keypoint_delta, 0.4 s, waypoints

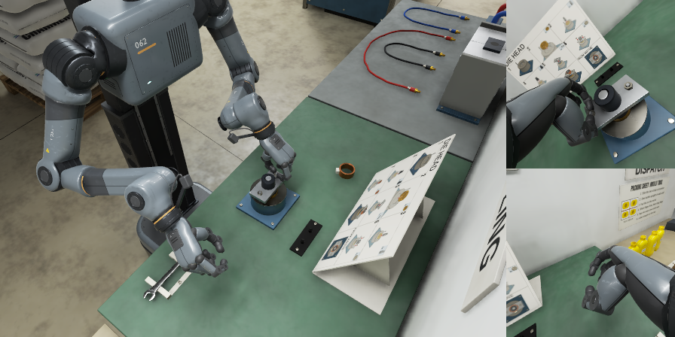R -84 734 373, 71 70 7, 11 -1 -99, 9, tips 17 28 108, 26 64 109, 6 44 75, -13 40 66. L 53 827 689, 1 100 0, -79 1 61, 1, tips 17 -33 107, 25 -57 108, 6 -44 68, -13 -40 60. Base. Camera 918, -2 76 65, 100 3 0

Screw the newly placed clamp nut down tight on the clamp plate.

R500500500501500495500500504t500500500i500500500m500501500r500500500 L501503499507501501493501500t503482491i498517488m500499496r500499497
